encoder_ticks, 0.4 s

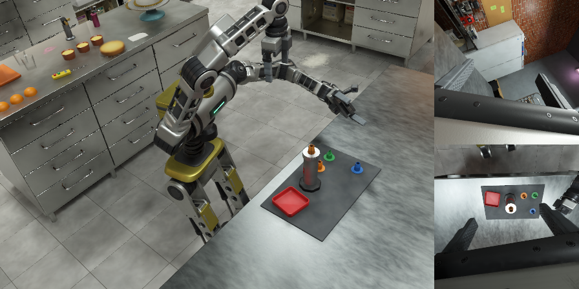R joints 154 -5 -113 47 -24 115 -126, 340 24 483, 0 0 -100, 0 100 0, 110. L joints 40 63 -43 106 18 11 -66, 556 200 250, 72 -66 21, -48 -25 84, 110. Torso joints 435. Base. Camera 825 -1008 1157, -45 61 -65, 85 51 -12
3801,1987,761,2578,1773,3362,616,110,2504,2763,1556,3260,2248,2171,1292,110,435,0,0,2048

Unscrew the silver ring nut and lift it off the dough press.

3801,1987,761,2579,1773,3361,617,110,2517,2720,1525,3217,1984,2352,1232,110,435,0,0,2048
